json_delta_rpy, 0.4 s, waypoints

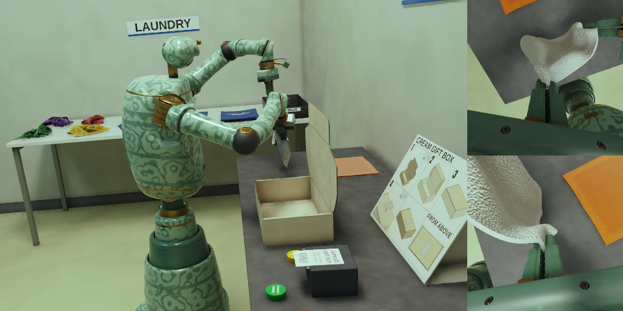R 493 -33 180, 17 59 -79, 96 -28 0, 3. L 461 94 328, 5 -4 -100, -56 -83 1, 3. Base. Camera 269 -1857 638, 1 96 -27, 100 -3 -8

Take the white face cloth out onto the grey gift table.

{"right": {"position": {"x": 16.9, "y": -34.5, "z": 48.9}, "rotation": {"roll": -16.4, "pitch": -2.0, "yaw": 6.4}, "grip": 0.00}, "left": {"position": {"x": 35.3, "y": 15.7, "z": -14.6}, "rotation": {"roll": 5.0, "pitch": -4.4, "yaw": -25.8}, "grip": 0.00}, "base": {"forward": 0.0, "left": -0.1, "turn_left": 0.0}}
